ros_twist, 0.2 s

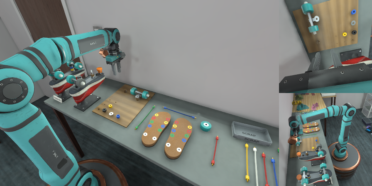R 601 -10 1007, 0 0 -100, -99 16 0, 34. Camera -88 -463 1413, 74 33 -59, 37 -93 -5

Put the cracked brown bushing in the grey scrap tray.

twist: {linear: {x: -0.039, y: 0.210, z: 0.090}, angular: {x: 0.00, y: 0.00, z: 0.00}}
gripper: {position: 0.034}
